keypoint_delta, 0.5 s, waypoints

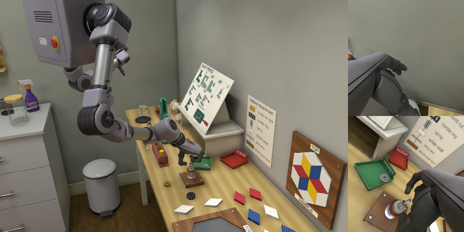R 45 694 1079, 0 100 0, 96 0 28, 25, tips 15 19 109, 23 74 110, 5 44 74, -11 40 66, -27 37 59. L -385 479 1853, 20 92 33, 78 5 -62, 96, tips 15 12 123, 26 -105 124, 5 -106 125, -16 -106 122, -40 -102 103. Camera 779, -2 40 92, 100 4 0

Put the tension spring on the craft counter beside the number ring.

R500513500504501502496501500t500503500i499497500m500500500r500500500l500500500 L500500500
